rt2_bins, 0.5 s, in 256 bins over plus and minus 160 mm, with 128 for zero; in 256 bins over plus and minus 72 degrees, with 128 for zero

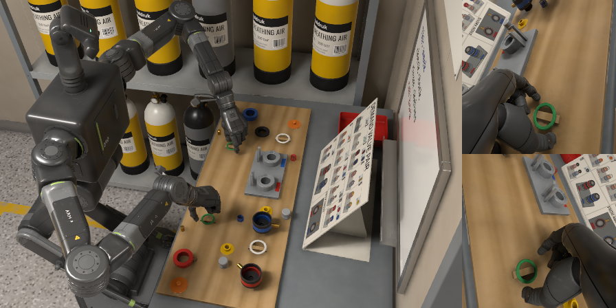R 393 -102 878, 0 0 -100, 67 74 -1, 36, tips 15 12 124, 15 82 126, 6 44 74, -10 40 66, -21 39 60. L 397 229 851, 0 0 -100, -63 78 0, 36, tips 15 -12 124, 15 -82 125, 6 -44 74, -10 -41 66, -21 -39 60. Base. Camera 735 -979 2049, -19 68 -70, 97 23 -5

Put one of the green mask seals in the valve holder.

0 128 128 128 128 128 128 160 128 128 128 128 128 128 128 128 128 128 128 128 128 128 128 127 128 125 128 128 128 160 128 128 128 128 128 128 128 128 128 128 128 128 128 128 128 128 128 128
